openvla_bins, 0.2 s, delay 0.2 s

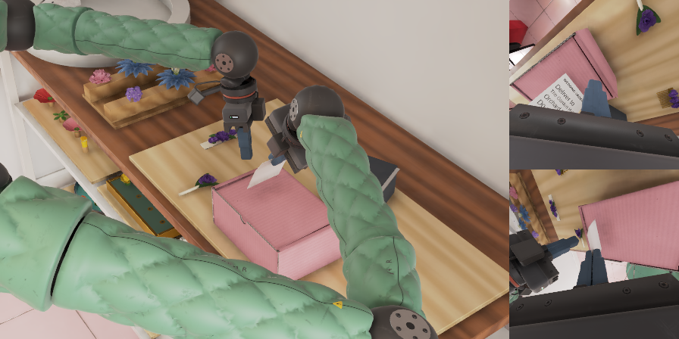R 41 -22 1541, -29 35 89, 48 86 -18, 0. L -16 -34 1641, 10 86 49, 20 -50 84, 0. Base. Camera 1945, 0 -79 -61

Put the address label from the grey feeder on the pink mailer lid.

128 132 131 128 128 128 1 128 128 128 128 128 128 0 128 128 128
